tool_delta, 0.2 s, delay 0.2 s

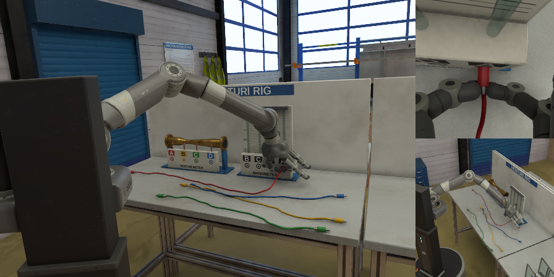R 296 429 1304, 30 88 37, 88 -11 -46, 5, tips 0 -17 157, 30 103 173, 0 11 159, -30 104 173. Base. Camera 479, -1 20 98, 100 6 0

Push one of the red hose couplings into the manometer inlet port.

R499500497500500500495t500516490i500506496m500473481r500506496 B500500501
